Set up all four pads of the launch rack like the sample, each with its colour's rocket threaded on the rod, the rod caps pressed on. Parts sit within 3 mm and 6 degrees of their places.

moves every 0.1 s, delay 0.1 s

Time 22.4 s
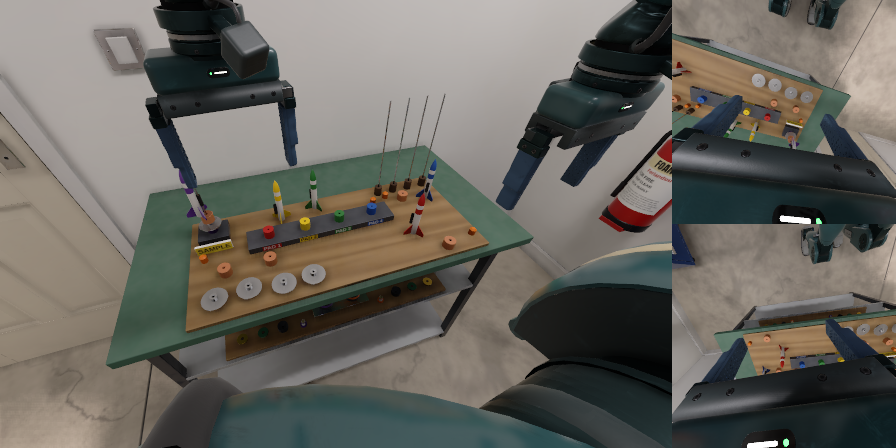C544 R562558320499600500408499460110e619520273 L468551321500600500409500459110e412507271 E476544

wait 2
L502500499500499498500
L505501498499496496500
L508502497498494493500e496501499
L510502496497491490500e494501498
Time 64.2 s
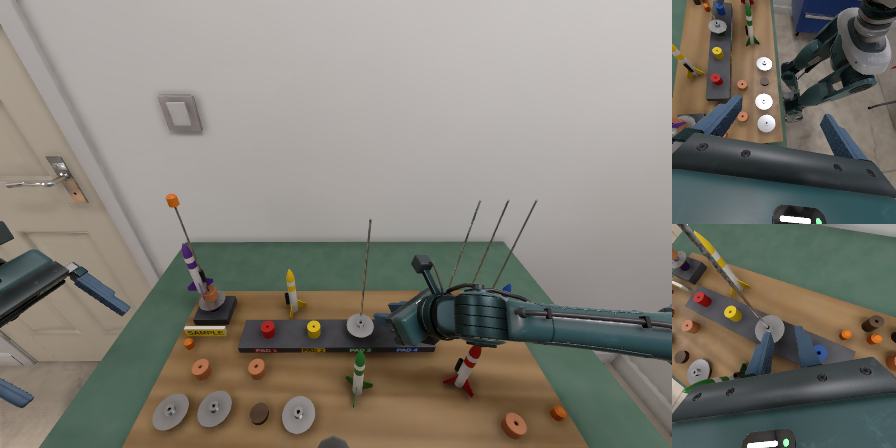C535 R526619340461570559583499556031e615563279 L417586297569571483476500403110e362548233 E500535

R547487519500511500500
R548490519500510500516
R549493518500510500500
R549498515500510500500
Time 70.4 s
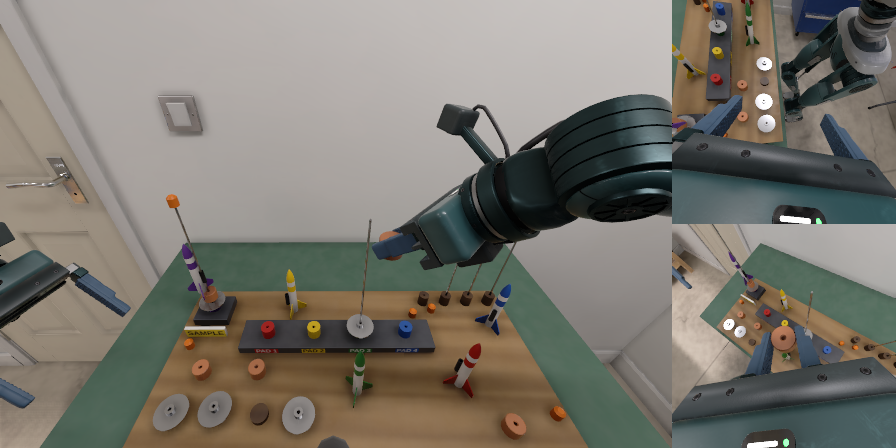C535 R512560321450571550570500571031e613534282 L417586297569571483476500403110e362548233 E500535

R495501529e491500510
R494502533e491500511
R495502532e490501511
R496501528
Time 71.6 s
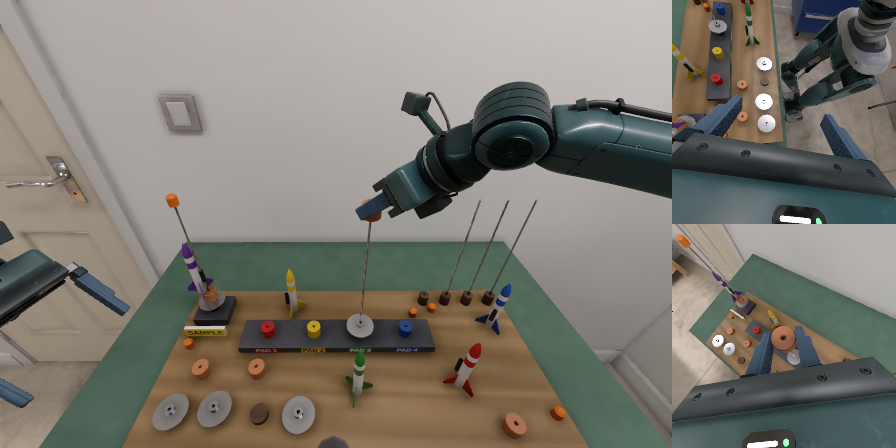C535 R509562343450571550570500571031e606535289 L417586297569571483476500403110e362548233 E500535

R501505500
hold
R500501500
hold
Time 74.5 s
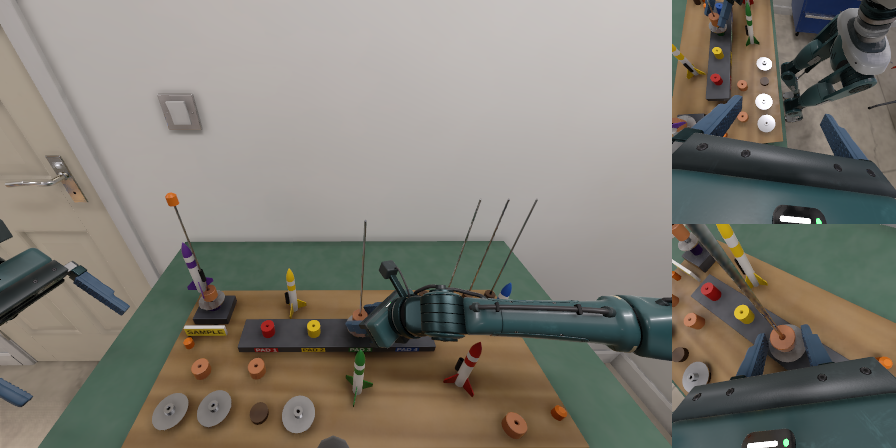C535 R508628341450571550570499571047e604568289 L417586297569571483476500403110e362548233 E500535

R504493496
R509487492499501500500
R513481487
R513479485498506498500
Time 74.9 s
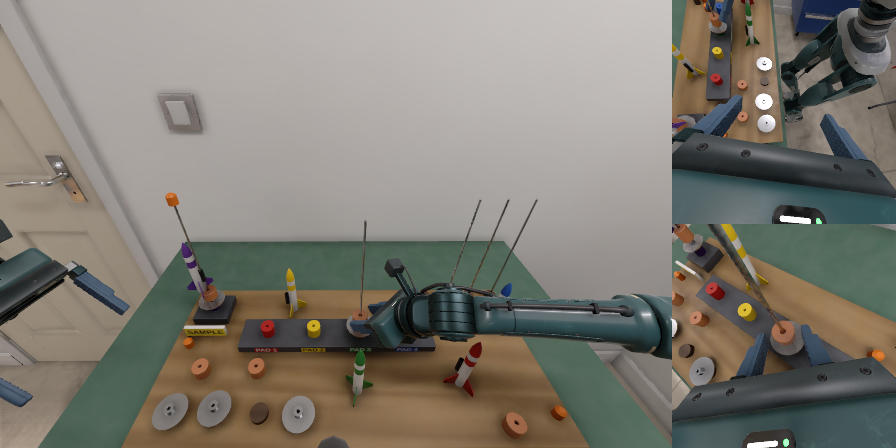C535 R512623337450571550571500571047e608564287 L417586297569571483476500403110e362548233 E500535

R510482484494514495500
R505484484491522493500
R502485483488528492500
R499486483486531493487
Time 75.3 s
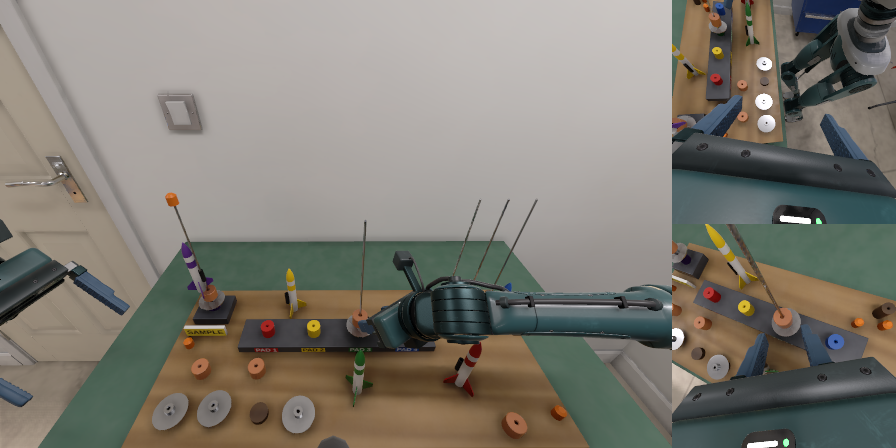C535 R515616330472581552588500547047e604562291 L417586297569571483476500403110e362548233 E500535

R495487483485532494500
R492489483484532496500
R490491482484532498500
R488493480485530499500
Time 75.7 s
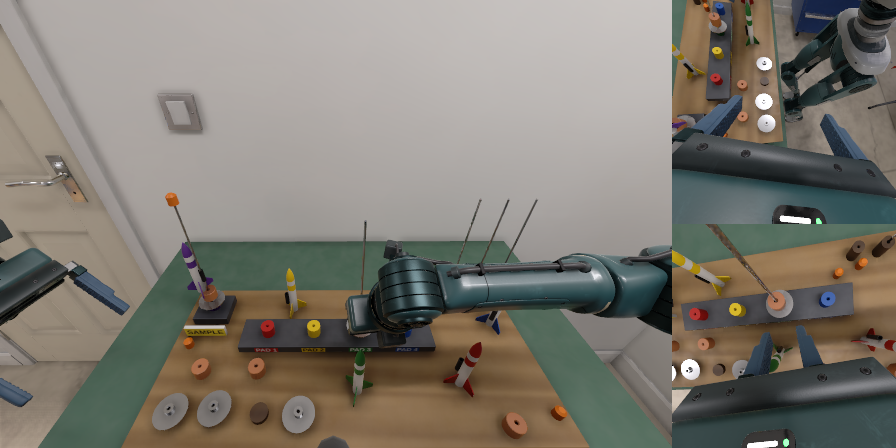C535 R511610322499592538600501500034e587562302 L417586297569571483476500403110e362548233 E500535

R486494477487525501500
R488494478491518501500e480497508
R492495483495509501500e488492505
R496497489e494492503
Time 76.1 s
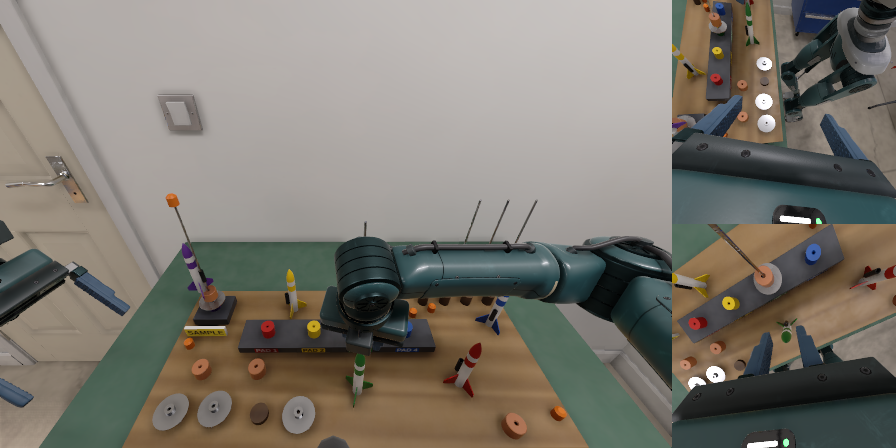C535 R506609313507597524596500473034e578563306 L417586297569571483476500403110e362548233 E500535

R499500495500501500500
hold
hold
hold
R499505500
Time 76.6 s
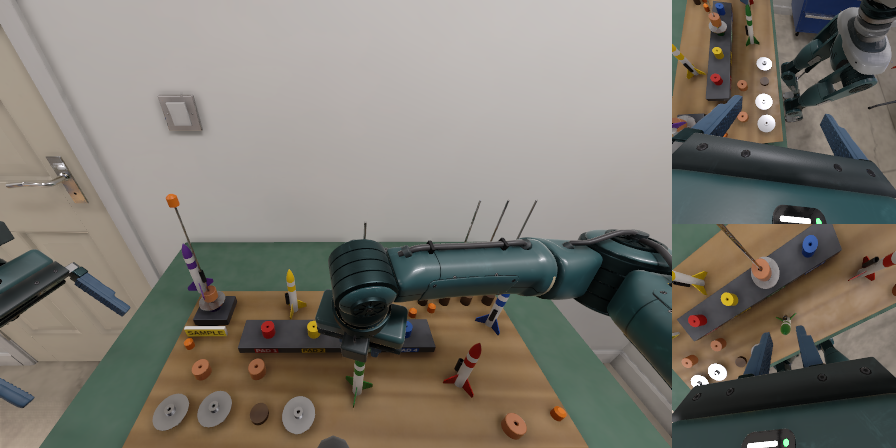C535 R506608312507597524596500472034e577561306 L417586297569571483476500403110e362548233 E500535

R499511500
R500517500
R501521500
R500522500
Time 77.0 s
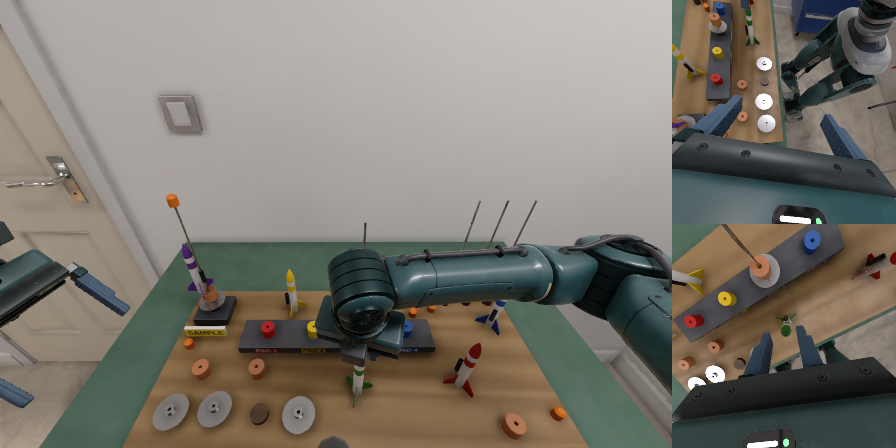C535 R506614312507597524596500472034e577565305 L417586297569571483476500403110e362548233 E500535

R500521499
R500518499
R500513500
R500507500
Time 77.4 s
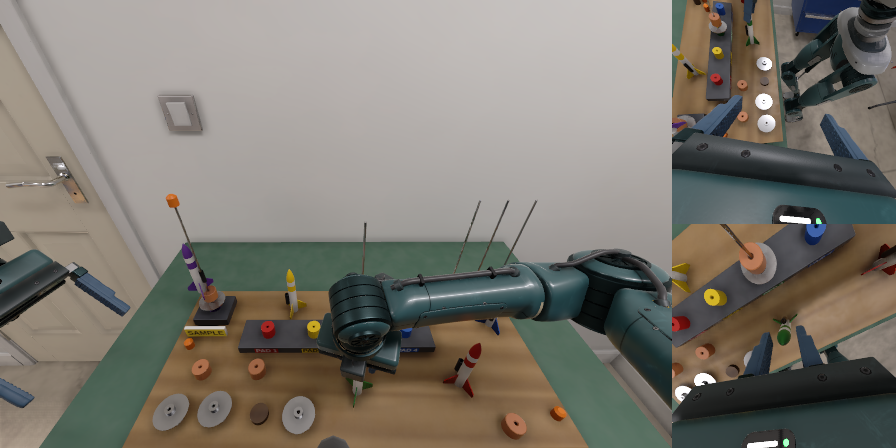C535 R506622312507597524596500472034e577569304 L417586297569571483476500403110e362548233 E500535

R500502500
hold
R500500500499500500481
hold
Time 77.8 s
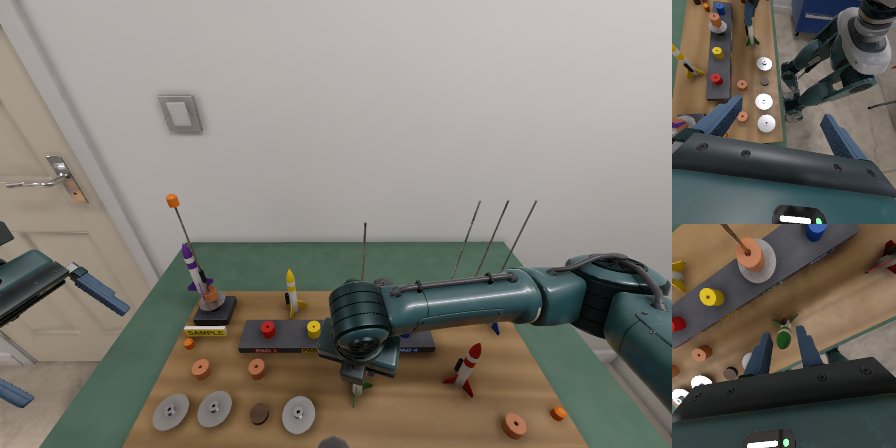C535 R506623312507597524596500472034e577569304 L417586297569571483476500403110e362548233 E500535

hold
hold
hold
hold
R500494500
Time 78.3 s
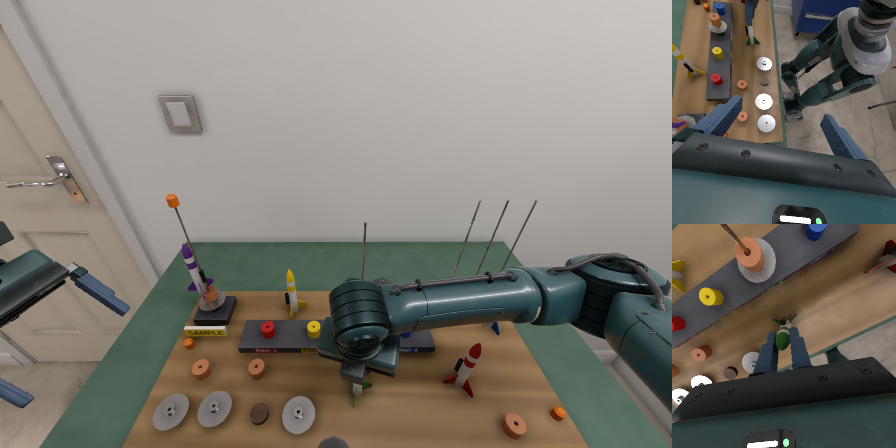C535 R506623312507597523596500472017e578569304 L417586297569571483476500403110e362548233 E500535

R500486501
R499476503501504500500
R499467505500510500500
R498459508500519500500e490466510
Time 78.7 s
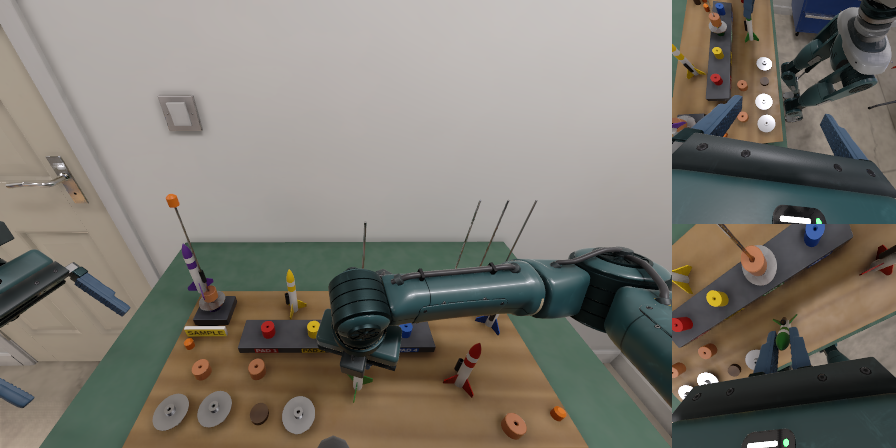C535 R506616313508597523595500468017e576565306 L417586297569571483476500403110e362548233 E500535

R497455510500526500500e488450511
R496453512500529500500e486443508 Le500498500
R497452512499530500500e486441503
R498452512499530500500e488440497
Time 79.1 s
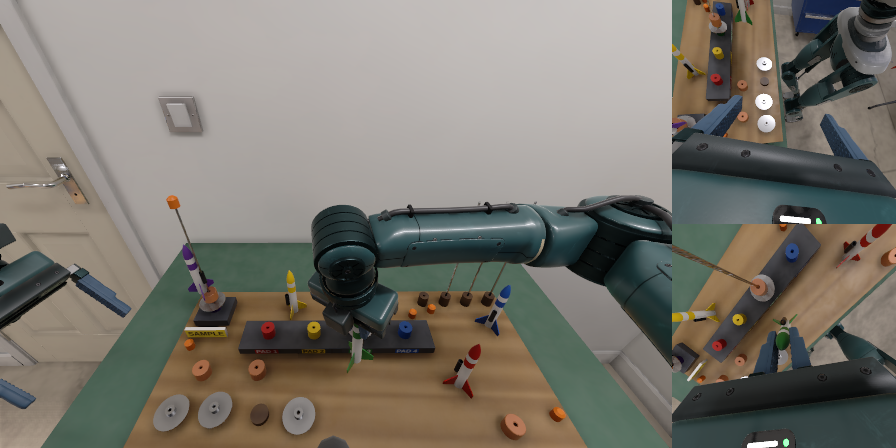C535 R504596317515597519575501434017e571542309 L417587297569571483476500403110e362548233 E500535

R498451512500530500500e488443492
R498451512500530500500e487450489
R498452513500531500500e487457488
R498452513500530500500e486459486
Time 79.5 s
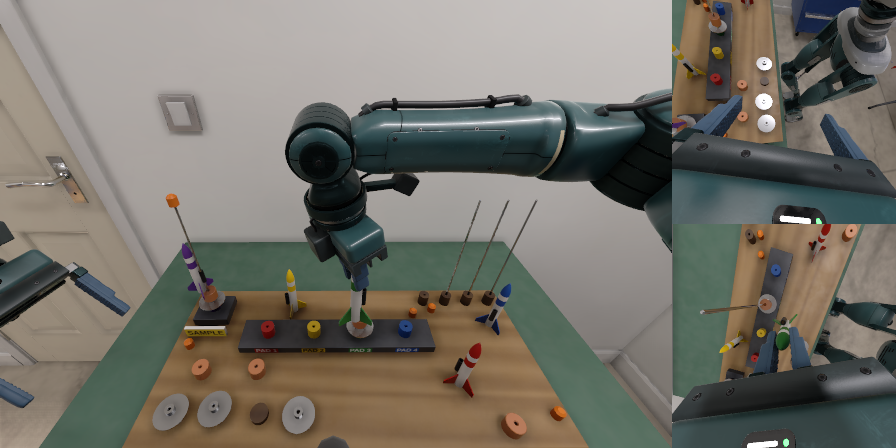C535 R503574323521597510538501408017e566519305 L417586297569571483476500403110e362548233 E500535

R498452513500528500500e485465486
R498456512500520500500e484470486
R498462512500512500500e484472484
R498472509500506500500e487477486
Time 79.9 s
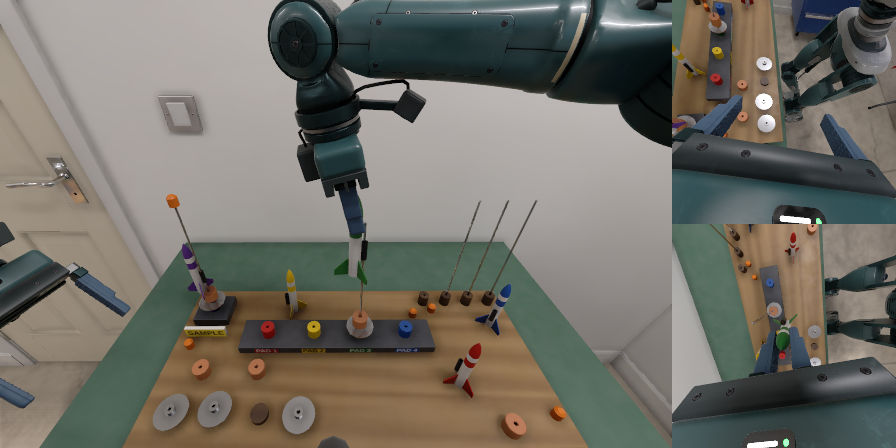C535 R503554328523597501503501400017e559505298 L417586297569571483476500403110e362548233 E500535

R498483506e491487492
R499492503
hold
hold
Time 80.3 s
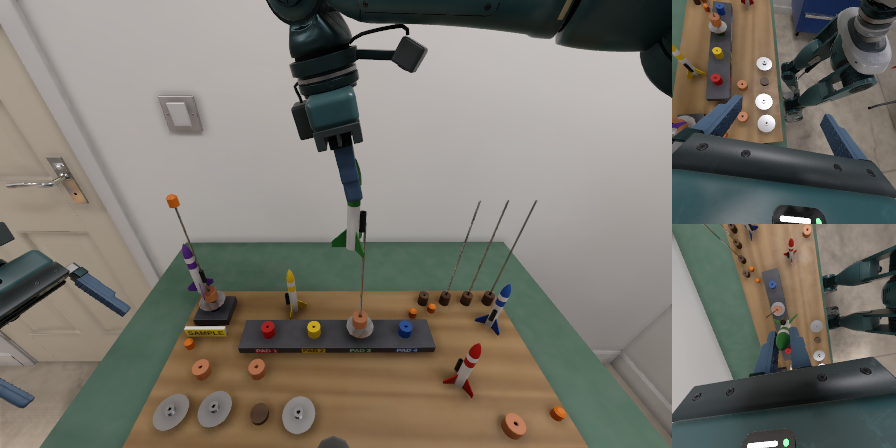C535 R502547330523597501500501400017e556501296 L417586297569571483476500403110e362548233 E500535

hold
R502501506
R503502512501499500500
R504503517501498500500
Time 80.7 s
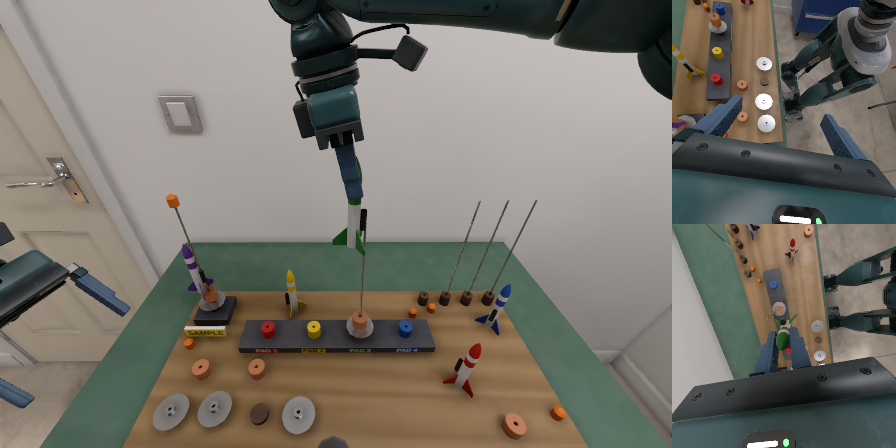C535 R503548333523597501501501400017e556502297 L417586297569571483476500403110e362548233 E500535

R504503518
R503502513500499500500
R502501508
R501500504
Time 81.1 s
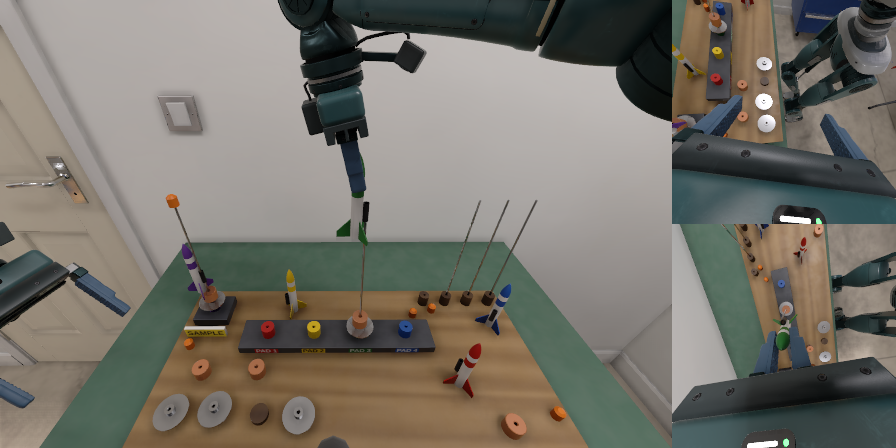C535 R504549338522597502502502400017e555504298 L417586297569571483476500403110e362548233 E500535

R501501503
R500503501
R500505500
R500506500
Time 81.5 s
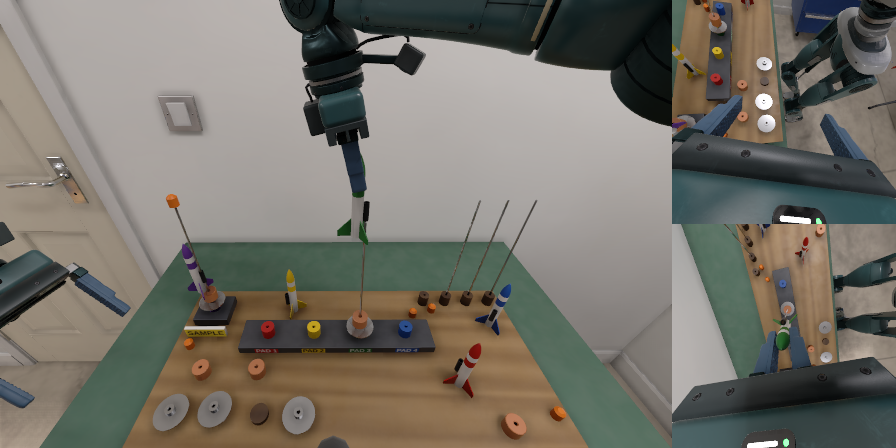C535 R504550339523597502502502400017e555505299 L417586297569571483476500403110e362548233 E500535

R500506500
hold
hold
hold
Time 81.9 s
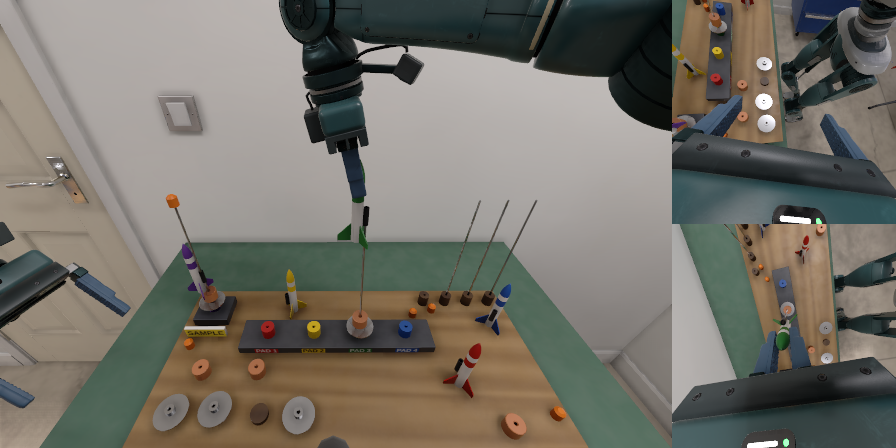C535 R504551339523597502502502400017e556506299 L417586297569571483476500403110e362548233 E500535

hold
R500505500
R500513500
R502525500e505506503
R503534501e507509505
R504542501e508515508
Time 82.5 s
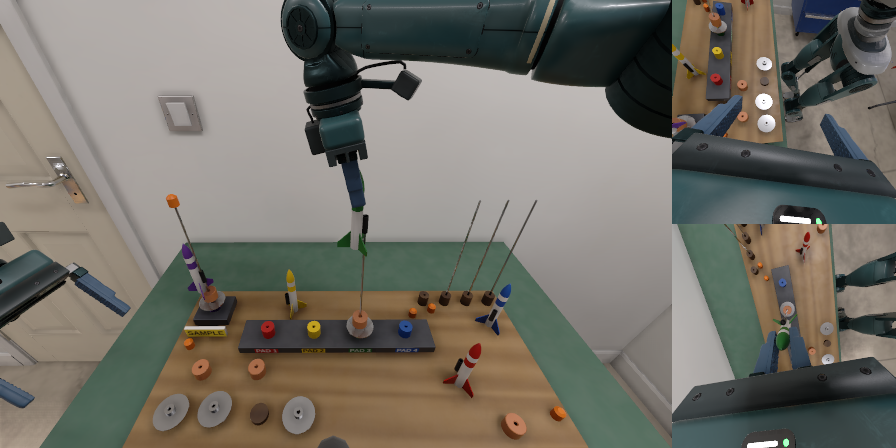C535 R505559339523597502502502400017e558508301 L417586297569571483476500403110e362548233 E500535

R504546501e507518509
R503548500e505519509
R501548500e503520509
R500548500e500521509
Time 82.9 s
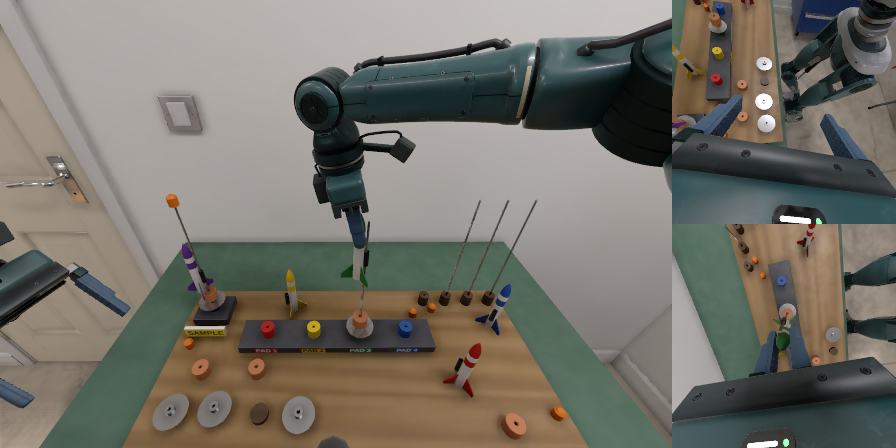C535 R506579340523597502502502400017e560517305 L417586297569571483476500403110e362548233 E500535

R500546500e499521508
R500540500e498517506
R500533499
R500521499
